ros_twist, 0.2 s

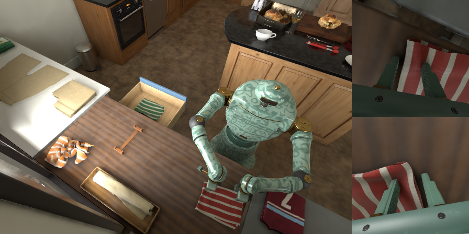R 647 -78 818, 0 0 -100, -99 -16 0, 40. L 619 84 817, 1 1 -100, 99 16 1, 40. Base. Camera 1019 -119 1920, -51 -28 -81, -50 87 2

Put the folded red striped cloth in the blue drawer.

right_twist: {linear: {x: 0.007, y: 0.000, z: -0.012}, angular: {x: 0.00, y: 0.00, z: 0.00}}
right_gripper: {position: 0.035}
left_twist: {linear: {x: 0.007, y: 0.003, z: -0.015}, angular: {x: 0.00, y: 0.00, z: 0.00}}
left_gripper: {position: 0.035}
cmd_vel: {linear: {x: 0.000, y: 0.000}, angular: {z: 0.00}}
